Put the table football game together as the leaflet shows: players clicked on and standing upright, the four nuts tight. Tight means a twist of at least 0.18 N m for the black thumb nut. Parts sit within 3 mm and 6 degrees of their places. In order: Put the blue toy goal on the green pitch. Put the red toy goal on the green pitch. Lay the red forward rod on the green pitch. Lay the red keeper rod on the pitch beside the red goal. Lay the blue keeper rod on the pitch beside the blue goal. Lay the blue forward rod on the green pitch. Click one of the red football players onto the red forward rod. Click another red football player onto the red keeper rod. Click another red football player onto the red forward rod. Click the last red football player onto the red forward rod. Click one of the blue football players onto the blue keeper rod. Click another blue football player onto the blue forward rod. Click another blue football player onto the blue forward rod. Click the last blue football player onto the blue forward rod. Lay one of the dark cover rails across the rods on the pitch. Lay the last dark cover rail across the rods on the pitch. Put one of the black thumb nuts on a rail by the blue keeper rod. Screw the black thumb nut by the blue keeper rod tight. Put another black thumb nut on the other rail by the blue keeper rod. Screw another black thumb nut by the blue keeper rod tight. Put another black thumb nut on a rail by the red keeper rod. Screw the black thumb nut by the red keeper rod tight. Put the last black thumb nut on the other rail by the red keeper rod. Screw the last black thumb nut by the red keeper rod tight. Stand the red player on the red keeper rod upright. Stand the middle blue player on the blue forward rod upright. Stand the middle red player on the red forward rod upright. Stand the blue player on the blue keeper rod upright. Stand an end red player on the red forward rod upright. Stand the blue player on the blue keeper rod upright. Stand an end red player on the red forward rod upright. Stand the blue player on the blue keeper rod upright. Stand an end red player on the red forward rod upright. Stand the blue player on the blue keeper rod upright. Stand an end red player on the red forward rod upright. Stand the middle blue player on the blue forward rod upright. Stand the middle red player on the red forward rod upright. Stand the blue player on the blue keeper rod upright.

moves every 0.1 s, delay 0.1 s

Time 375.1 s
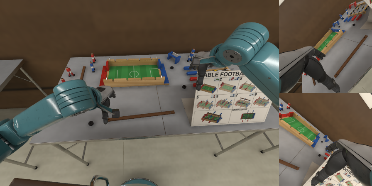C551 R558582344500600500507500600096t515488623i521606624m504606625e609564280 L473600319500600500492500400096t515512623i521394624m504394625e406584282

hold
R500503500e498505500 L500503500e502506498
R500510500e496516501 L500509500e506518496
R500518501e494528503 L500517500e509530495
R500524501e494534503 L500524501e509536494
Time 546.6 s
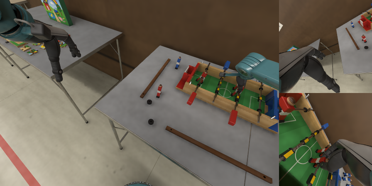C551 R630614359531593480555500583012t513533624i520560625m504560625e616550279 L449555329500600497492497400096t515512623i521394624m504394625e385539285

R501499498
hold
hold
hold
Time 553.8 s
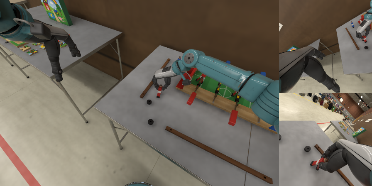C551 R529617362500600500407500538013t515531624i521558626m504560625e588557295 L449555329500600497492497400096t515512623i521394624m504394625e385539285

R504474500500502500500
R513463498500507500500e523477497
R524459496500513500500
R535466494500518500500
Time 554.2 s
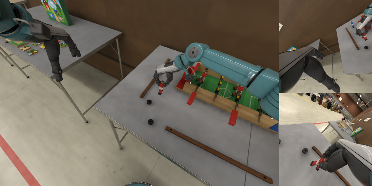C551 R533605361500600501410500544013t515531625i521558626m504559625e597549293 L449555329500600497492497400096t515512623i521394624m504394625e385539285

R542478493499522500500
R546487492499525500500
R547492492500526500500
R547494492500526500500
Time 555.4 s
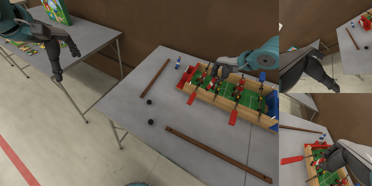C551 R591592352500600500498500600013t515531625i521558626m504559625e629538264 L449555329500600497492497400096t515512623i521394624m504394625e385539285

R547494493500526499500
R547497492500526500500
R546501492500524500500
R540507494500521500500
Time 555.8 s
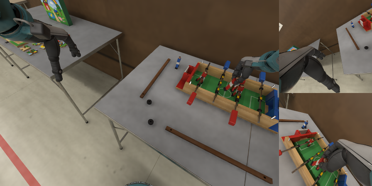C551 R611590349500600500535500594013t515531625i521558626m504559625e632538258 L449555329500600497492497400096t515512623i521394624m504394625e385539285

R531513495500517500500
R520518496499511499500
R511519498499506499500
R504512500
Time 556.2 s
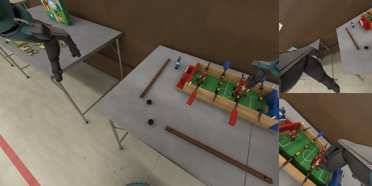C551 R623596347500600499554501584013t515531625i521558626m504559625e632540257 L449555329500600497492497400096t515512623i521394624m504394625e385539285

R501504500
hold
hold
hold
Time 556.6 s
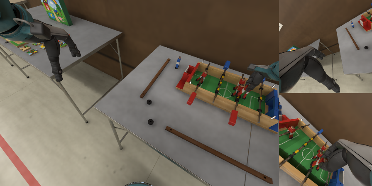C551 R623598347500600499555501583013t515531625i521558626m504559625e632540257 L449555329500600497492497400096t515512623i521394624m504394625e385539285

R500503502501502501500
R500507504501504502500
R500512503501504501500
R500516501
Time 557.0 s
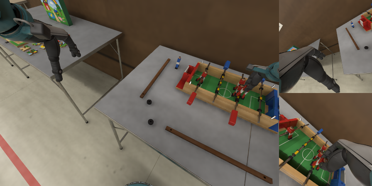C551 R623601348499600500559501581013t515531625i521558626m504559625e631542258 L449555329500600497492497400096t515512623i521394624m504394625e385539285

R500516500500500500500
R500514500
R500510500
R500507500
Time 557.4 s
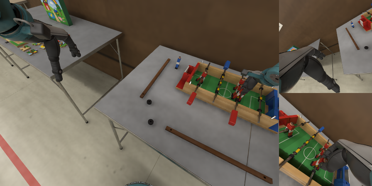C551 R623607348498600500559501581013t515531625i521558626m504559625e631544259 L449555329500600497492497400096t515512623i521394624m504394625e385539285

R501504500e500498501
R501502501
R501501502
hold
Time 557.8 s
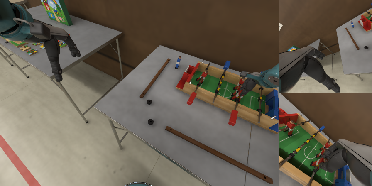C551 R624608348499600500559501581013t515531625i521558626m504559625e631543259 L449555329500600497492497400096t515512623i521394624m504394625e385539285

R501501501
hold
R499501499
hold
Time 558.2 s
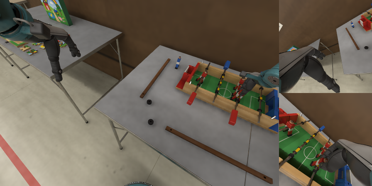C551 R623608348498600500559501581013t515531625i521558626m504559625e631543259 L449555329500600497492497400096t515512623i521394624m504394625e385539285

R499502499
R500504499
R500505500
R500506500
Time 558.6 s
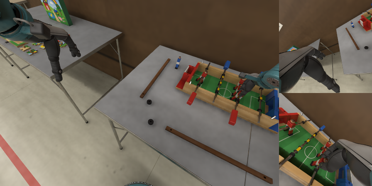C551 R623610348498600500559501581013t515531625i521558626m504559625e631544259 L449555329500600497492497400096t515512623i521394624m504394625e385539285

R499506500
R499505499
R499503499
hold
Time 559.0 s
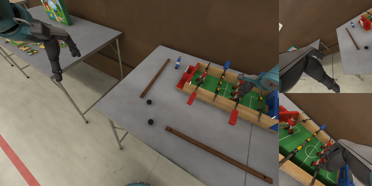C551 R623612348499600500559501581013t515531625i521558626m504559625e630545259 L449555329500600497492497400096t515512623i521394624m504394625e385539285

R500500500
hold
hold
hold
R500501500t504524491i499484493m500493496
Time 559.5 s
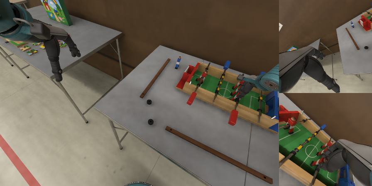C551 R623612348499600500559501581013t515531625i521558626m504559625e630545259 L449555329500600497492497400096t515512623i521394624m504394625e385539285

R500503500t504525491i499483493m500492497
R501507500m500492497
R501510500t503525490i500482493
R501514499m500493497
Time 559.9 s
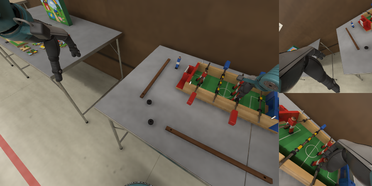C551 R623613348499600501559500581012t515531624i521558626m504559625e631545260 L449555329500600497492497400096t515512623i521394624m504394625e385539285

R501517499i499483493
R501517498t502525491i498483493
R502514498
R502509497
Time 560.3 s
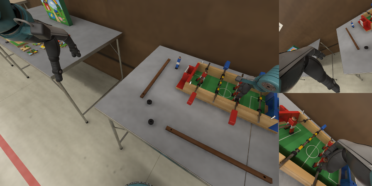C551 R623614349499600502559499581012t516531624i521557626m504558624e630546261 L449555329500600497492497400096t515512623i521394624m504394625e385539285

R502504497
R502501498
R501499498
hold
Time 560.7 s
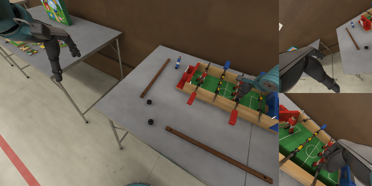C551 R623613348498600500559501581013t516531624i521558626m504559625e630545259 L449555329500600497492497400096t515512623i521394624m504394625e385539285

Rm501492496
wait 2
Rt501513496i499491497m500496498
R501499500t499500500i499500500m499500500
Rt500499500i500501500m500501500
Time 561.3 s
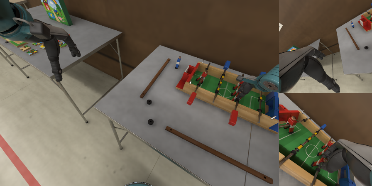C551 R623613348498600500559501581013t515530624i521558626m504559625e630545259 L449555329500600497492497400096t515512623i521394624m504394625e385539285

Rt500499500i500501500m500502500
Rt500499500i501502500m500502500
Rt500498500i500503500m500503500
Rt500492500i500511500m500509500
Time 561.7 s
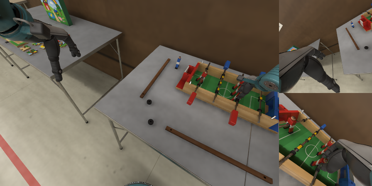C551 R623613348499600500559501581018t515528625i521560626m504561625e630545259 L449555329500600497492497400096t515512623i521394624m504394625e385539285

Rt500492500i500511500m500509500
Rt500496500i500508499m500507500
Rt500501500i500503499
hold
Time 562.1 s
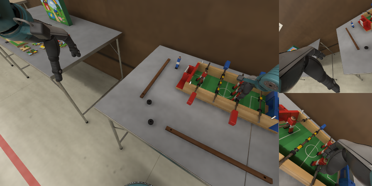C551 R623613348499600500559501581035t515521625i521571625m504570625e630545259 L449555329500600497492497400096t515512623i521394624m504394625e385539285

Rt500501500m501502500
hold
hold
R500494500
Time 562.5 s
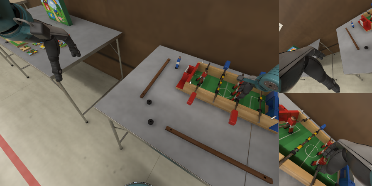C551 R623612348499600500559501581034t515522625i521572625m505571625e630545259 L449555329500600497492497400096t515512623i521394624m504394625e385539285

R500483500m500502501
R506474500500496500500i500499500m499500500
R516471499500490500500
R528478497500484500500m500499500
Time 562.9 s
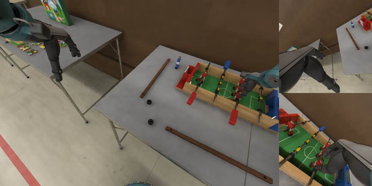C551 R625605348499600500555501583034t515522625i521571625m504572625e632542256 L449555329500600497492497400096t515512623i521394624m504394625e385539285

R537488497500479500500
R541497497500476500500
R541500497500476500500
R539501497500478499500e499499503
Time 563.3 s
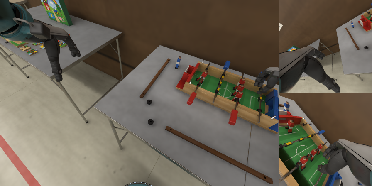C551 R643600346498600499523501597034t515522625i521571625m504571626e634540252 L449555329500600497492497400096t515512623i521394624m504394625e385539285

R533501498500480499500
R526500499501484499500
R519502499500488499500
R512501499500492499500
